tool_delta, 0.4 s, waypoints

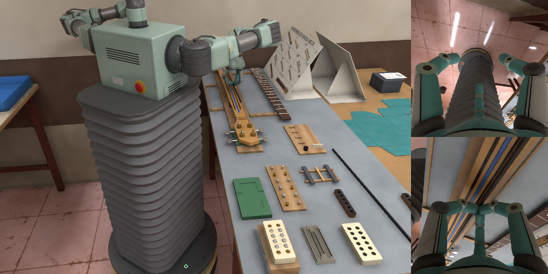R 130 642 1465, -4 100 -4, 100 5 8, 2, tips 0 -12 133, 6 4 133, -6 5 132. L -355 521 1572, 1 100 0, 68 0 74, 80, tips 0 48 147, 42 -24 146, -41 -24 146. Base. Camera 709, -1 55 84, 100 2 0

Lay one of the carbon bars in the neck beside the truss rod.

R501501504500500500498t500507496i492494492m507495494 L500500500500500500499t500500500i500500500m500500500 B500500500
